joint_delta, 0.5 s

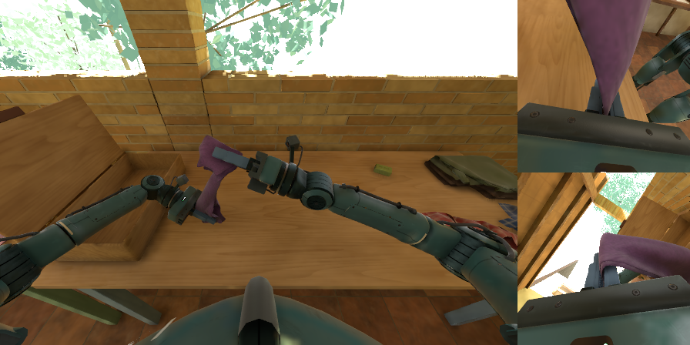R joints 52 35 -65 120 65 -1 45, 409 79 394, 25 93 25, 71 0 -71, 4. L joints 46 46 -59 78 127 -76 -94, 443 146 124, -23 -87 -44, -97 26 0, 6. Torso joints 454. Base. Head 0 40. Camera 114 0 592, 77 0 -64, 0 -100 0

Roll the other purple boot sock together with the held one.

R506501494499303506308496 L512501506515500498525501 B500500500
